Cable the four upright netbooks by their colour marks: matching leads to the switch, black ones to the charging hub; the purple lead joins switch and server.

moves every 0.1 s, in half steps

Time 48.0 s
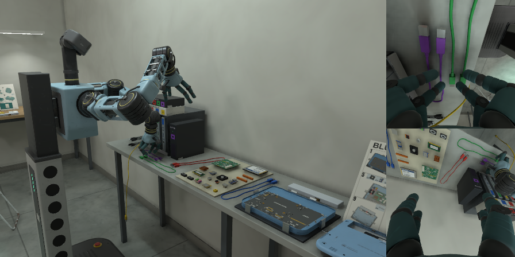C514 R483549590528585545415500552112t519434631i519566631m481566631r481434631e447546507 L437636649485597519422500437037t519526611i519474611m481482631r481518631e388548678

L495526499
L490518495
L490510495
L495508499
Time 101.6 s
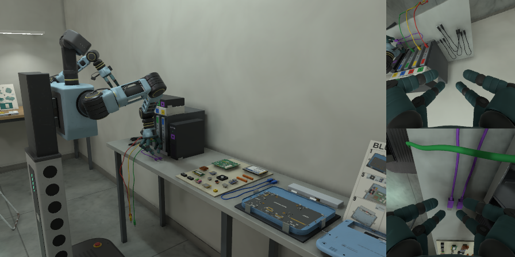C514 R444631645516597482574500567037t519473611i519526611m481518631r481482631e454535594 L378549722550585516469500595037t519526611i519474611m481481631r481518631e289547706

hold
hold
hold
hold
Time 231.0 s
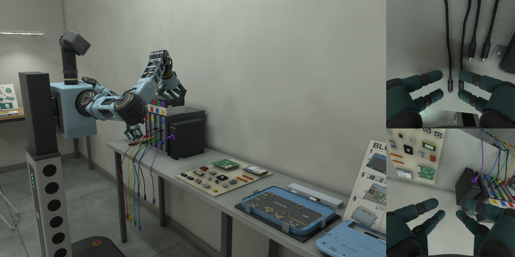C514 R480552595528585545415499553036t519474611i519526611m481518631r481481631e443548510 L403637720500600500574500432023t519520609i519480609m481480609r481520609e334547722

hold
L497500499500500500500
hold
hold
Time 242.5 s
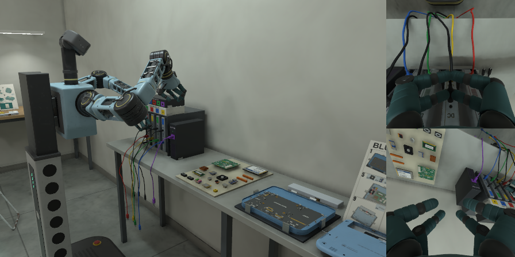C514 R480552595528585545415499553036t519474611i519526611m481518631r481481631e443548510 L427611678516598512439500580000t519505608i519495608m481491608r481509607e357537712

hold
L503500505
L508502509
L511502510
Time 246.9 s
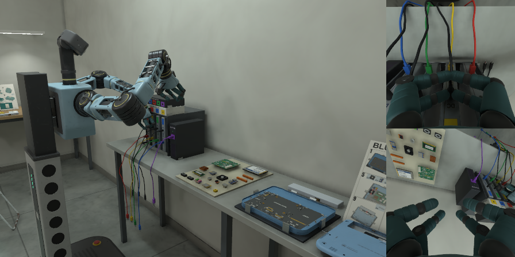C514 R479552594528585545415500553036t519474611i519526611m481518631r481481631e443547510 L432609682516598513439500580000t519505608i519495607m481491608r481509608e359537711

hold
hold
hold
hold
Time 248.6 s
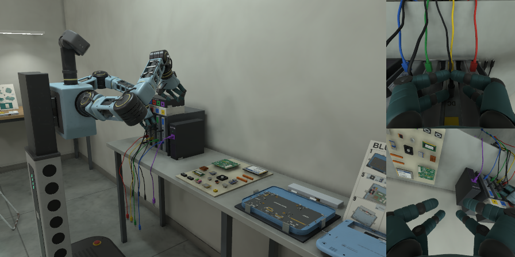C514 R480552595528585545415499553036t519474611i519526611m481518631r481481631e443547510 L434609683516598513440500580000t518507609i519492610m481490608r481530620e359537711

Lr500504504
Lr500506504
Lr500505503
Lr500504502
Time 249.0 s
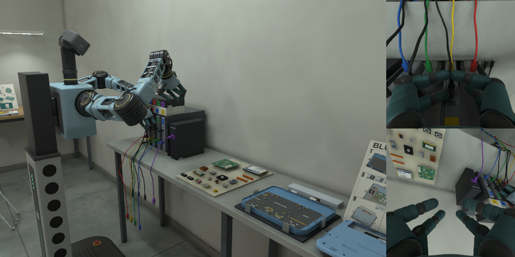C514 R480552595528585545415499553036t519474611i519526611m481518631r481481631e443547510 L434609683516598513440500580000t518507609i519492610m481491608r481535625e359537711

Lr500505502
L495500503t500515500i500487499m500488501r500482480
L487498494t500518499i500484498m500486501r500480475
L482500490t501516499i500484499m500487501r500484479
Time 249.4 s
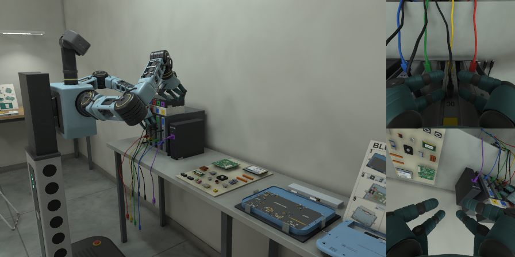C514 R480552595528585545415499553036t519474611i519526611m481518631r481481631e443547510 L433610683516598512439500580024t518521609i519481609m481480609r481519608e359537711

L484498489t500503500i500495500m500496500r500497495
Lt500497501i500501501m500501500r500502504
Li500503501m500503500r500503505
L492486495i500503500
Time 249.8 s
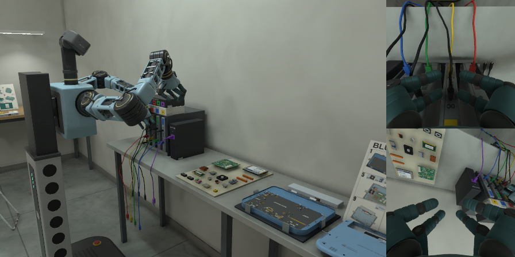C514 R480552595528585545415499553036t519474611i519526611m481518631r481481631e443548510 L432609682516598512439500580025t519520609i519479609m481480609r481519608e358537712

L485464490
L473442486497490495500i500501500e475472505
L459432485493472488500e456466512
L449440493486454480500e436474522
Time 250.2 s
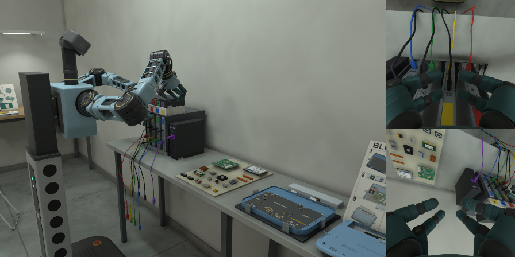C514 R480552595528585545415499553036t519474611i519526611m481518631r481481631e443548510 L428600680519597512433504574024t519520609i519480609m481480609r481520609e354533713

L445456505481442476500e423486527
L440476517478436476500e414500531
L439490527475434478500e406512530
L440500532473434479500e403522528
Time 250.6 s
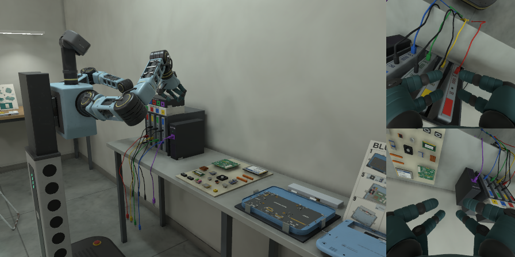C514 R480552595528585545415499553036t519474611i519526611m481518631r481481631e443548510 L418596682529595509413523543024t519520609i519480609m481480609r481520609e340532718

L440504536472436480500e399528523
L442510539471436482500
L443512541468434486500
L445516545468434489500
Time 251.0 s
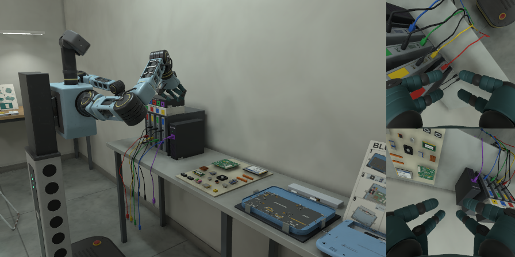C514 R480552595528585545415499553036t519474611i519526611m481518631r481481631e443548510 L409598689537593505407537503024t519520609i519480609m481480609r481520609e323537721

L448516545467434492500
L452516548466434494500
L455518550466434497500
L461518551468434501500
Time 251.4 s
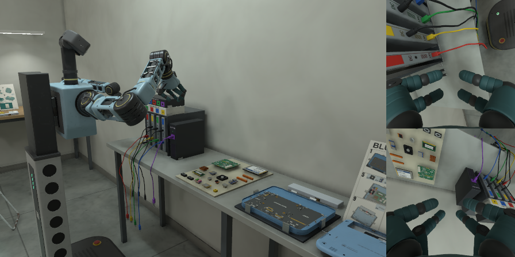C514 R480552595528585545415499553036t519474611i519526611m481518631r481481631e443548510 L401601697539592501415536461024t519520609i519480609m481480609r481520609e309544720

L465518551469434502500
L471520550469434507500
L479520550470432509500
L484520551471432510500
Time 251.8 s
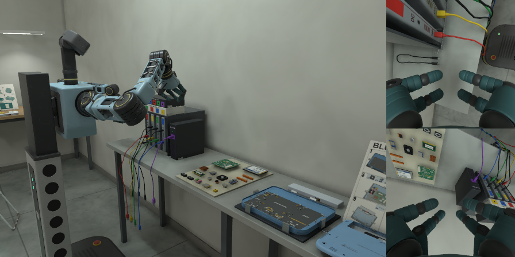C514 R480552595528585545415499553036t519474611i519526611m481518631r481481631e443548510 L397604706536593498437523426024t519520609i519480609m481480609r481520609e302547719

L490518550475432513500e508496502
L498518550476432514500e522490506
L504518549477432516500
L511518549480432517500
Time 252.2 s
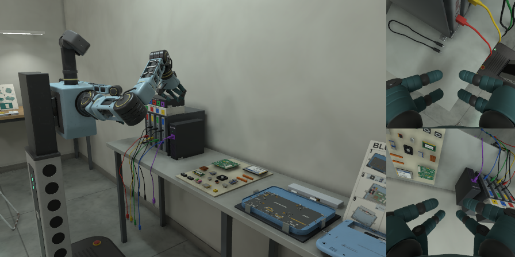C514 R480552595528585545415499553036t519474611i519526611m481518631r481481631e443548510 L397608714528596497470506405024t519520609i519480609m481480609r481520609e304547719

L519518547484432519500
L525518546486430520500
L533518543489430521500
L540520544491430520500
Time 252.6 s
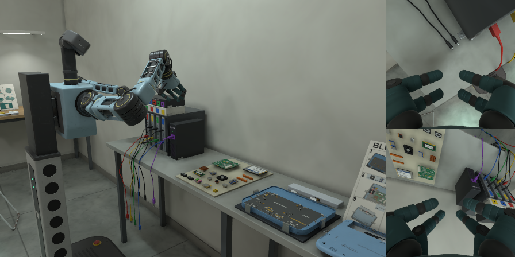C514 R480552595528585545415500553036t519474611i519526611m481518631r481481631e443548510 L401611722518598498511496401024t519520609i519480609m481480609r481520609e314545721

L549522543492430519500e594486505
L557526541495428519500
L564532541498428520500
L565548535500432519500
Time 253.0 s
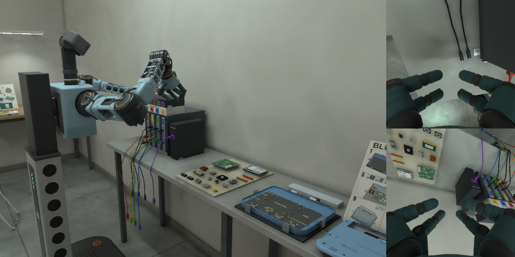C514 R480552595528585545415500553036t519474611i519526611m481518631r481481631e443548510 L411616730506600499551496414024t519520609i519480609m481480609r481520609e330544722

L561568529502440515500
L545578520502456511500
L524580509
L509562504503490501500
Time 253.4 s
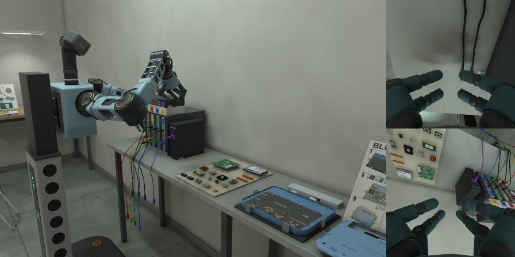C514 R480552595528585545415499553036t519474611i519526611m481518631r481481631e443548510 L418629733499600499570500429024t519520609i519480609m481480609r481520609e346549719

L500536500
hold
L497504499
hold
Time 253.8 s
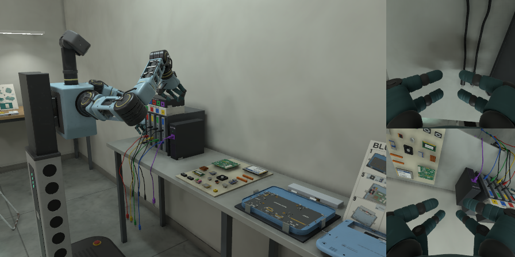C514 R480552595528585545415499553036t519474611i519526611m481518631r481481631e443548510 L418632733500600501570500429024t519520609i519480609m481480609r481520609e347551719

hold
hold
L508518486
L518536475e526514489
L522548471e536520486
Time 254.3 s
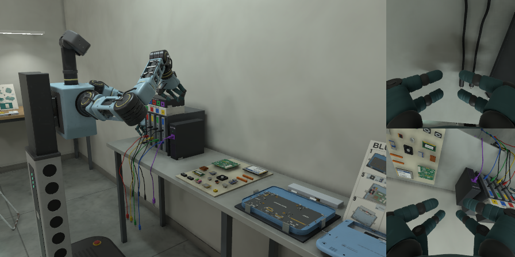C514 R480552595528585545415499553036t519474611i519526611m481518631r481481631e443548510 L419633732500600501570500429024t519520609i519480609m481480609r481520609e349552718

L520548474499502498500e530522487
L511544484e522522489
L502536492
L491526505500500500500
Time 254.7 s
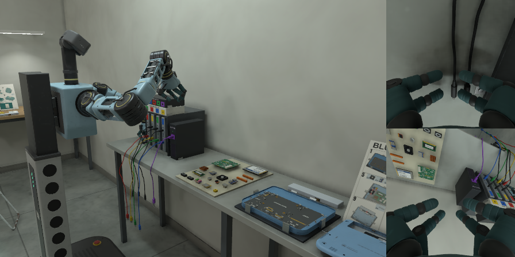C514 R480552595528585545415499553036t519474611i519526611m481518631r481481631e443548510 L422642728500600500570500428024t519520609i519480609m481480609r481520609e353556716

L486516511
L481508519
L476502522
L474498523
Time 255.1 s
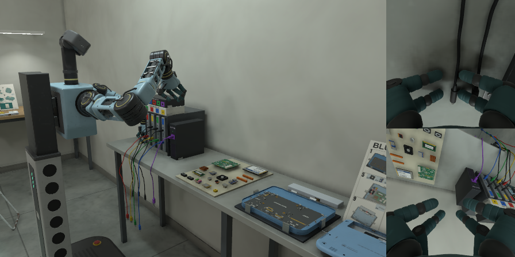C514 R480552595528585545415499553036t519474611i519526611m481518631r481481631e443548510 L420644731500600500570500428024t519520609i519480609m481480609r481520609e351557717

L477492521
L486476511
L493462504
L499466498
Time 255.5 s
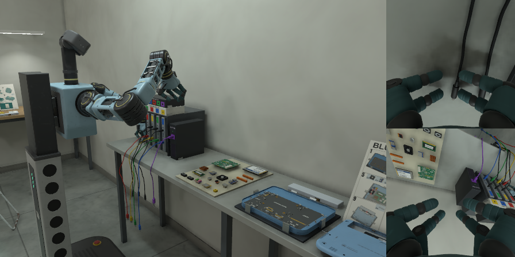C514 R480552595528585545415499553036t519474611i519526611m481518631r481481631e443548510 L417642733500600500570500428024t519520609i519480609m481480609r481520609e348555718

L499478498
hold
hold
hold
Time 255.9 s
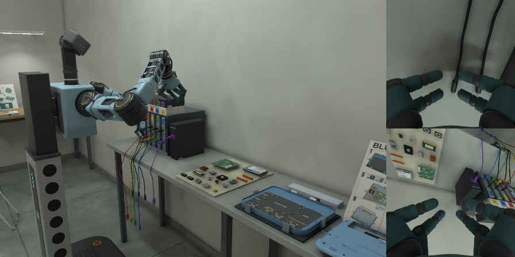C514 R480552595528585545415499553036t519474611i519526611m481518631r481481631e443548510 L417639733500600500570500428024t519520609i519480609m481480609r481520609e348554718

L500490500
L502480499
L504474500
L504476500
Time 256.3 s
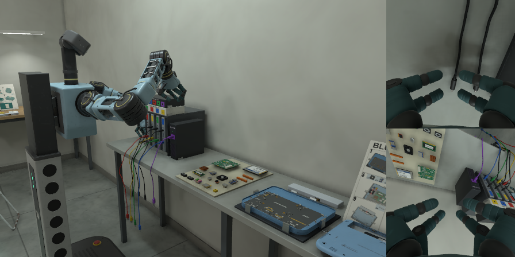C514 R480552595528585545415499553036t519474611i519526611m481518631r481481631e443548510 L418636733500600500570500428024t519520609i519480609m481480609r481520609e347553718

L502490499
L502502499
L500510500
L497512499
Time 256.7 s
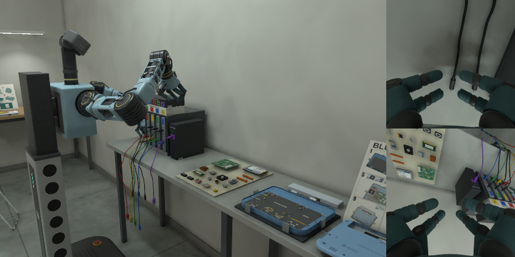C514 R480552595528585545415499553036t519474611i519526611m481518631r481481631e443548510 L418636733500600500570500428024t519520609i519480609m481480609r481520609e348553718

L497510499
hold
hold
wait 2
L501508497500506500500
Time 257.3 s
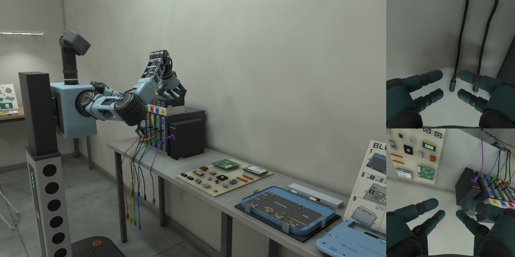C514 R480552595528585545415499553036t519474611i519526611m481518631r481481631e443548510 L418637733500600500570500428024t519520609i519480609m481480609r481520609e348554718

L503518493500514500500
L505528492500520500500e516510492
L507532491500524500500
L504530495500518500500
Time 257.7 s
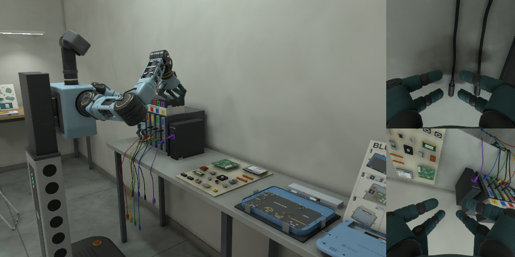C514 R480552595528585545415499553036t519474611i519526611m481518631r481481631e443548510 L419641732500600500563500422024t519520609i519480609m481480609r481520609e350556717

L502528496500512500500
L499518498
hold
L497504499
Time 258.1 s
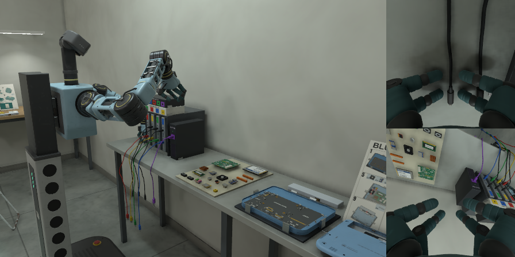C514 R480552595528585545415499553036t519474611i519526611m481518631r481481631e443548510 L420644732500600500558500419023t519520609i519480609m481480609r481520609e352557717

hold
hold
Lt500495500i500505500m500505500r500495500
hold
Lt500495500i500505500m500505500
